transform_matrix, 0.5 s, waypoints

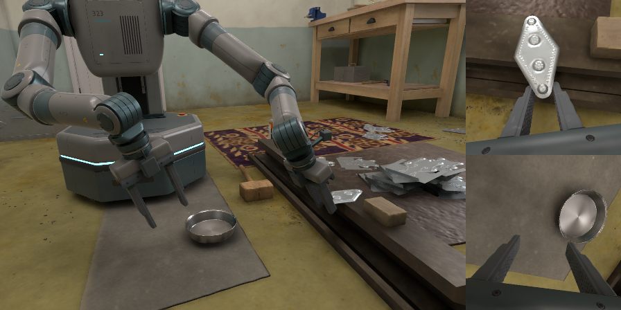R 634 120 148, -13 28 -95, -40 86 31, 80. L 614 550 92, -15 49 -86, 96 28 0, 31. Camera 1302 149 483, -94 19 -30, 21 98 -4
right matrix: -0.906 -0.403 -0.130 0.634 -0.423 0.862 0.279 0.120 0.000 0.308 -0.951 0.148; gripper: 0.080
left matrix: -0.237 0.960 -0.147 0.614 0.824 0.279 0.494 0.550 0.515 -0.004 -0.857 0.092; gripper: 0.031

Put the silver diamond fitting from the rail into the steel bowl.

left matrix: -0.230 0.963 -0.144 0.613 0.826 0.271 0.494 0.548 0.514 -0.005 -0.858 0.119; gripper: 0.024
